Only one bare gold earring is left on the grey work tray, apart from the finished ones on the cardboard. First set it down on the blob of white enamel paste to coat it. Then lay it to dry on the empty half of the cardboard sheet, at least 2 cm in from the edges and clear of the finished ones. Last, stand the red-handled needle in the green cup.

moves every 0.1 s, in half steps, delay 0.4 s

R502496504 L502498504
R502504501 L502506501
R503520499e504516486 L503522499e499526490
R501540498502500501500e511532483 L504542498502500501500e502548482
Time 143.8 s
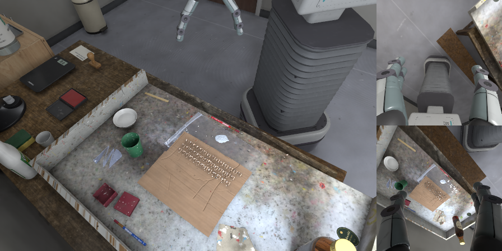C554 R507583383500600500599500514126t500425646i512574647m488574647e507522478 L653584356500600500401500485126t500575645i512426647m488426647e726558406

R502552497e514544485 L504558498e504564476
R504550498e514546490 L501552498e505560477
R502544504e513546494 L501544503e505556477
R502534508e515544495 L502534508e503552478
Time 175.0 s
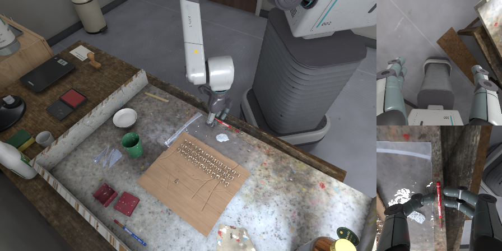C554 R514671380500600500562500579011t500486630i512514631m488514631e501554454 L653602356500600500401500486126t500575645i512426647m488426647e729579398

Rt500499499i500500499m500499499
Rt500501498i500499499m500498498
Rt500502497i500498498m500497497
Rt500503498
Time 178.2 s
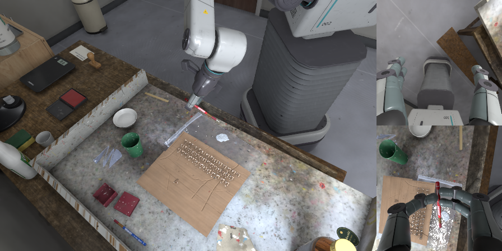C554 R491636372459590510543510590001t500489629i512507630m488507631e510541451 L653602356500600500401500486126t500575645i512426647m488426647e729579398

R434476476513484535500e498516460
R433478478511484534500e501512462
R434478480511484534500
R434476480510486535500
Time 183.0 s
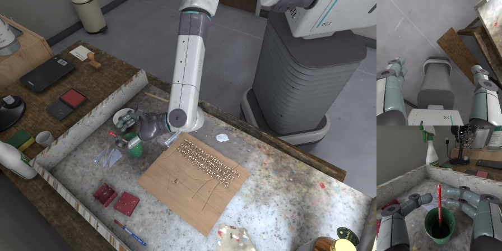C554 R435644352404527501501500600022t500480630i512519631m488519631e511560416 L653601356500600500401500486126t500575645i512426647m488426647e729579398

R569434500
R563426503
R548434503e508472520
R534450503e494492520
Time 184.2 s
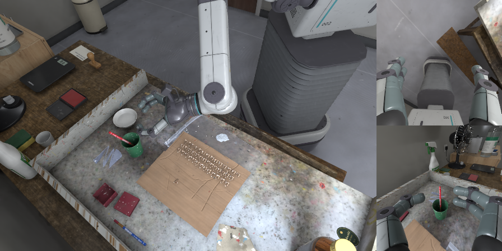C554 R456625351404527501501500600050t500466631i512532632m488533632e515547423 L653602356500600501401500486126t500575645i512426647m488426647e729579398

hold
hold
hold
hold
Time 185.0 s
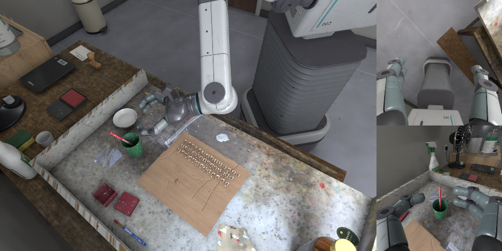C554 R456625351404527501501500600050t500466631i512532632m488533632e515547423 L653601356500600500401500486126t500575645i512426647m488426647e729579398

hold
hold
hold
hold
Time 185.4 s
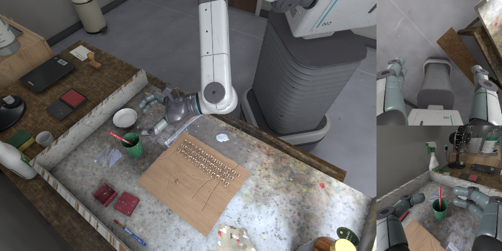C554 R456625351404527501501500600050t500466631i512532632m488533632e515547423 L653601356500600500401500486126t500575645i512426647m488426647e729579398

done
